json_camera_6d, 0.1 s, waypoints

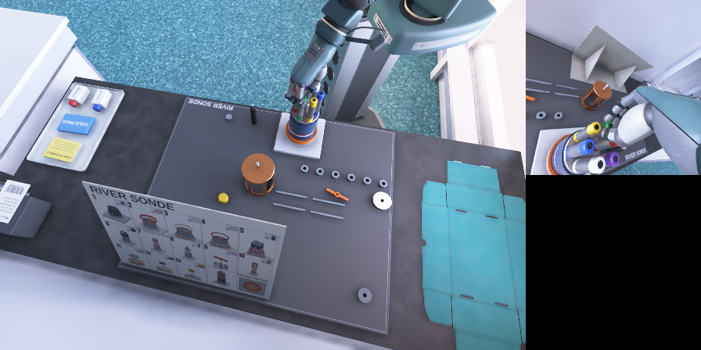R 100 -192 606, 2 36 93, -79 58 -20, 10, tips 15 33 124, 24 57 125, 6 59 124. Base. Camera 732, -2 -36 -93
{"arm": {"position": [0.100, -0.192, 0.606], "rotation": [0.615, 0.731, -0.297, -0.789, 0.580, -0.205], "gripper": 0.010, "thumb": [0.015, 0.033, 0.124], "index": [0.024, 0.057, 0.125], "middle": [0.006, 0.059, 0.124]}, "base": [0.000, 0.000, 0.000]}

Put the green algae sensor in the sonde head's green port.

{"arm": {"position": [0.100, -0.192, 0.606], "rotation": [0.616, 0.731, -0.294, -0.787, 0.581, -0.205], "gripper": 0.000, "thumb": [0.015, 0.036, 0.124], "index": [0.023, 0.056, 0.125], "middle": [0.006, 0.058, 0.124]}, "base": [0.000, 0.000, 0.001]}
